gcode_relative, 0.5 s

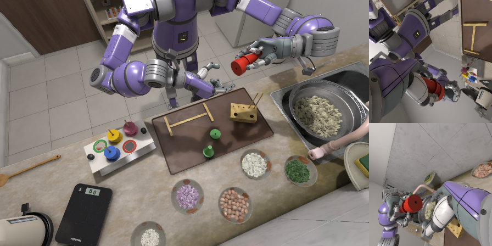R 469 -3 363, -27 95 -15, 94 23 -26, 41, tips 16 10 117, 15 89 125, 6 43 75, -10 40 66. L 474 58 399, 18 -98 -4, 91 15 40, 32, tips 15 -22 124, 24 -68 125, 7 -70 125, -10 -43 56. Base. Camera 814 -257 855, -42 13 -90, 34 94 -2

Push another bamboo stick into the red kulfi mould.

T1 G91 G1 X-0.2 Y66.2 Z-56.7 A-20.1 B-15.6 C9.9 S11.6
T1 M100 (thumb) 1.5 16.1 -3.9
T1 M100 (index) 2.1 -20.5 -12.9
T2 G91 G1 X28.6 Y63.8 Z-0.2 A8.3 B-25.2 C4.0 S16.4
